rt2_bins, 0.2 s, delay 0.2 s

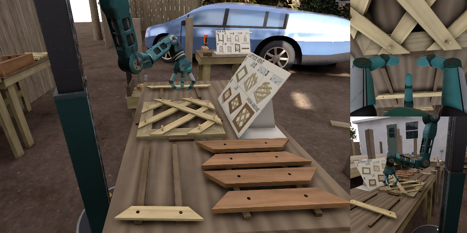R 396 99 936, -1 0 -100, -60 80 0, 43, tips 0 -32 141, 25 14 140, -25 14 140. Base. Camera -24 -926 1321, 31 84 -45, 94 -35 -1

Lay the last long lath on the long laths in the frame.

0 141 171 125 128 128 179 159 128 128 128 128 128 128 128 128 128 128 128 128
